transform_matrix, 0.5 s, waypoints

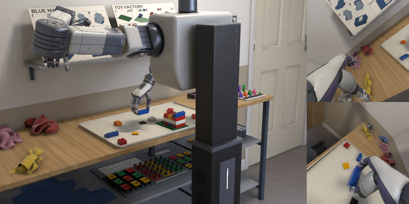R 467 -59 106, 1 0 -100, -3 100 0, 57, tips 15 12 124, 24 84 125, 7 84 125, -10 42 56, -22 41 51. L 380 380 397, 0 0 -100, -100 0 0, 96, tips 15 12 123, 21 -106 124, 4 -106 125, -13 -107 122, -28 -104 102. Base. Camera -1052 956 658, 78 -56 -27, -59 -81 -3
right matrix: -0.999 -0.031 0.011 0.467 -0.031 1.000 0.001 -0.059 -0.011 0.000 -1.000 0.106; gripper: 0.057; thumb: 0.015 0.012 0.124; index: 0.024 0.084 0.125; middle: 0.007 0.084 0.125; ring: -0.010 0.042 0.056; little: -0.022 0.041 0.051
left matrix: 0.001 -1.000 0.000 0.380 -1.000 -0.001 -0.001 0.380 0.001 0.000 -1.000 0.397; gripper: 0.096; thumb: 0.015 0.012 0.123; index: 0.021 -0.106 0.124; middle: 0.004 -0.106 0.125; ring: -0.013 -0.107 0.122; little: -0.028 -0.104 0.102
base: 0.000 0.000 0.000

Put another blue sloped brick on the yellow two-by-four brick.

right matrix: -1.000 -0.001 0.001 0.416 -0.001 1.000 0.007 -0.174 -0.001 0.007 -1.000 0.105; gripper: 0.042; thumb: 0.019 0.053 0.112; index: 0.022 0.061 0.122; middle: 0.006 0.062 0.120; ring: -0.011 0.044 0.055
left matrix: 0.002 -1.000 0.000 0.379 -1.000 -0.002 0.000 0.381 0.000 0.000 -1.000 0.396
